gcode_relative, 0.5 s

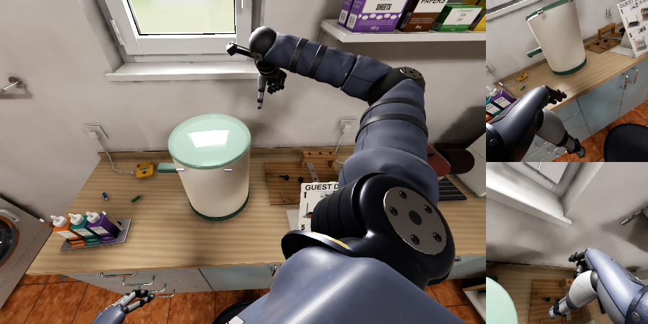R 501 -550 443, 0 0 -100, 34 -94 0, 71, tips 15 -11 123, 16 104 124, 6 45 77, -10 40 66, -22 39 60. L 303 120 146, -18 -29 -94, -66 74 -10, 96, tips 15 12 123, 21 -106 124, 4 -106 125, -13 -107 122, -28 -104 102. Base. Head -44 47. Camera 107 -56 776, 49 -47 -73, -69 -72 0

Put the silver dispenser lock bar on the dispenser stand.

T1 G91 G1 X-11.6 Y-13.6 Z-23.0 A0.3 B0.4 C-3.6 S46.8
T1 M100 (thumb) 0.0 17.8 -3.1
T1 M100 (index) 0.2 -16.8 -1.7
T1 M100 (middle) -0.4 0.2 -1.5
